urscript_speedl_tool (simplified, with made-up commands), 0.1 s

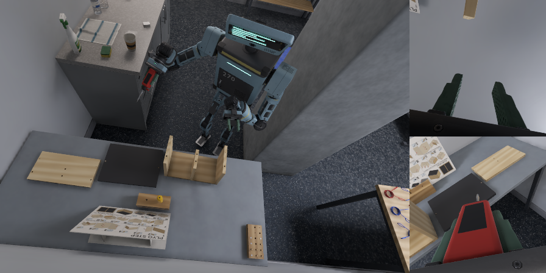R -198 899 845, -44 58 -68, -84 0 55, 42. L 330 974 608, 2 -2 -100, 100 -1 2, 44. Base. Camera 2058, 13 87 48, 99 -15 0

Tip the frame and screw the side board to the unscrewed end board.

right: speedl(in_tool([0.000, 0.000, 0.000, 0.00, 0.00, 0.00]), a=5)
right: rq_move(181)
left: speedl(in_tool([0.000, 0.000, 0.000, 0.00, 0.00, 0.00]), a=5)
left: rq_move(153)
set_base([0.000, 0.000, 0.00])
